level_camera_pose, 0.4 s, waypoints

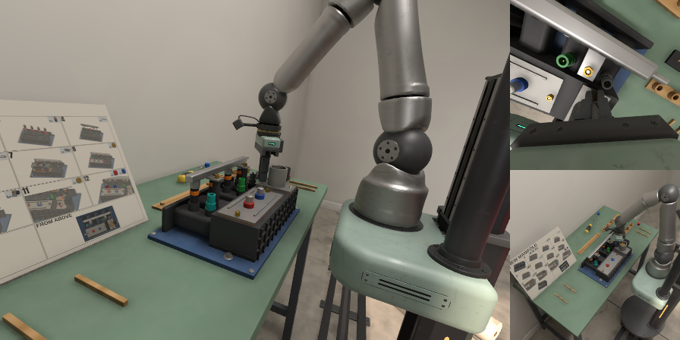R 46 203 703, 0 100 0, -17 0 98, 9. Base. Camera 311, 3 26 97, 99 -12 0
R511551426500600500483500598009 B500500500

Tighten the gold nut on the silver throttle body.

R511551426500600500511500599000
